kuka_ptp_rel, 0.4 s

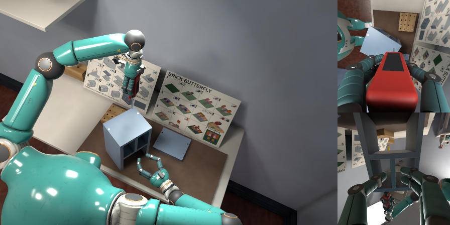R joints 54 95 -96 134 58 43 -97, 321 -164 165, 46 89 -1, -89 46 0, 30, tips 0 -24 145, 12 22 146, -12 23 146. L joints 139 31 -90 57 -49 103 57, 464 -25 440, -4 -2 -100, 100 0 -4, 35, tips 0 25 144, 12 -27 146, -12 -27 146. Torso joints 468. Base. Camera -190 -337 1284, 58 12 -80, 38 -91 13

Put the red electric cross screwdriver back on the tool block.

R: PTP_REL {A1 -0.38, A2 -0.79, A3 -0.40, A4 -1.07, A5 -0.41, A6 0.34, A7 0.61}
R: GRIP(30.0)
L: PTP_REL {A1 -0.12, A2 18.98, A3 -1.63, A4 24.43, A5 0.63, A6 -4.61, A7 9.72}
L: GRIP(20.0)
SET_torso({t1 3.0})
